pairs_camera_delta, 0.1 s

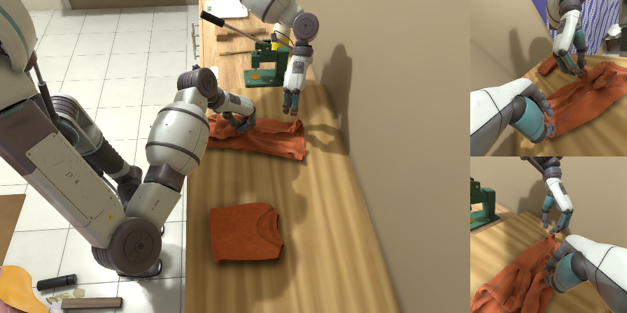R 8 -101 1135, -1 53 85, 99 -8 7, 0, tips 20 56 150, 31 69 155, 6 64 151. L 184 -170 1173, 1 67 74, 16 -73 66, 14, tips 21 -41 153, 30 -76 154, 6 -76 154. Base. Camera 922, 0 -60 -80

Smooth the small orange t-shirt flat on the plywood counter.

R: position x=+9 y=+3 z=+7 rotation rx=-3.0 ry=+1.5 rz=+2.0 grip=+1 thumb thumb_x=+5 thumb_y=+21 thumb_z=-9 index index_x=-2 index_y=-22 index_z=-9 middle middle_x=+1 middle_y=-3 middle_z=-2 | L: position x=+0 y=+0 z=+0 grip=+1 thumb thumb_x=+0 thumb_y=+0 thumb_z=+0 index index_x=+0 index_y=-1 index_z=+0 middle middle_x=+0 middle_y=+0 middle_z=+0 | base forward=+0 left=+0 turn_left=+0.0
